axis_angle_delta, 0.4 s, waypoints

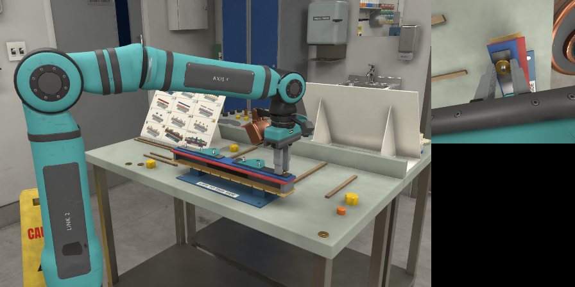R 478 -343 101, 0 0 -100, -97 25 0, 24. Base. Camera -461 -635 477, 85 44 -30, 46 -89 -3

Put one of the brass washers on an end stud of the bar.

position: 0.0 0.0 -0.2; gripper: 0.1
base: 0.0 0.0 0.0
